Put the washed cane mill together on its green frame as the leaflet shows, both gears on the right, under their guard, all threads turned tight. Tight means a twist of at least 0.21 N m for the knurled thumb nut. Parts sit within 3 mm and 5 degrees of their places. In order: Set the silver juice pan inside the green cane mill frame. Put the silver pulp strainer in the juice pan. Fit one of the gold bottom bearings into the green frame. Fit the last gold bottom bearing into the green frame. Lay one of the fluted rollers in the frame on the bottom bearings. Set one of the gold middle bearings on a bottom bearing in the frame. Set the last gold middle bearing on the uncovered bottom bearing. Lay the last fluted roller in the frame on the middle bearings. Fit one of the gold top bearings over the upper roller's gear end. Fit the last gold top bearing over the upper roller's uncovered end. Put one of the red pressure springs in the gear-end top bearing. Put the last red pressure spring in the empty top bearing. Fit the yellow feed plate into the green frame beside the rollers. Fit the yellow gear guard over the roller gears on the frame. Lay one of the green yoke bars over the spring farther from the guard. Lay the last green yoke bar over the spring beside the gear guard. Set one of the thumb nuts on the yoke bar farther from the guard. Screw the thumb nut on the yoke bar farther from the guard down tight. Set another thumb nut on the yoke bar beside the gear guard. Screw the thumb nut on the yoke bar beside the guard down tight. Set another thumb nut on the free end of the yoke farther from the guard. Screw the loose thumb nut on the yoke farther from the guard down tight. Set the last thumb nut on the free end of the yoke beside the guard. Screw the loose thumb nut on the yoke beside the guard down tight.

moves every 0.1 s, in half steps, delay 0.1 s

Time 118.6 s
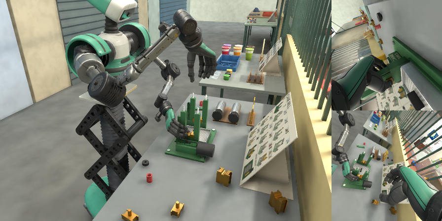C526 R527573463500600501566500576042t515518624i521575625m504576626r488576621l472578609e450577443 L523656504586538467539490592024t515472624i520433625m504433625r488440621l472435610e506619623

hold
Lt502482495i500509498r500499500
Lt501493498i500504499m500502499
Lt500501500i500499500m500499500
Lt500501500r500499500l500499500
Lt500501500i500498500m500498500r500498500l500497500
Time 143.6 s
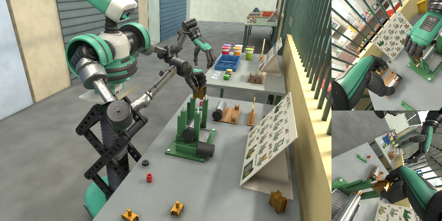C526 R537615537542591508529479593023t515527624i521566625m504565626r487565622l472563609e454610462 L547593575501600500425501566062t515492624i521414626m504415626r488414622l472410609e506599653

R499502502r501496499
R501500504
R501498509498500499500
R503500511491500503500
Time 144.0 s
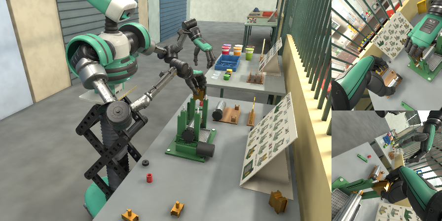C526 R537616537542591508529479593023t515527624i521566625m504565626r488565622l472563609e454611462 L547593575501600500425501566062t515492624i521414626m504415626r488414622l472410609e506599653

R503502511483500507500
R503504511480500508500
R501504511480500508500
R501504509481500506500
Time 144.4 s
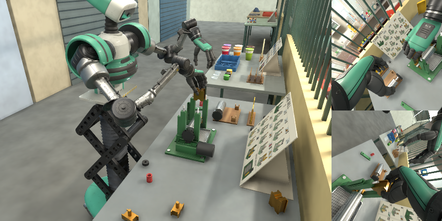C526 R538618539537593496530492595023t514527624i521566625m504565626r488565622l472563609e461607465 L547593575501600500425501566062t515492624i521414626m504415626r488414622l472410609e506599653

R500502506488500504500
hold
R497496501
hold
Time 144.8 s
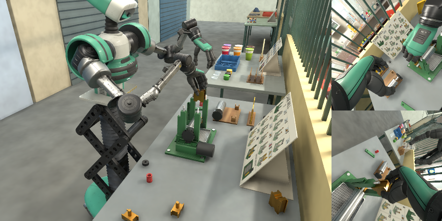C526 R539619540535593490530499595023t515527624i521566625m504565626r488565622l472563609e463606467 L547593575501600500425501566062t515492624i521414626m504415626r488414622l472410609e506599653

hold
R497516501501500498500
R498536499501502496500
R498546499499504491500
R497542501495502484500t501524492
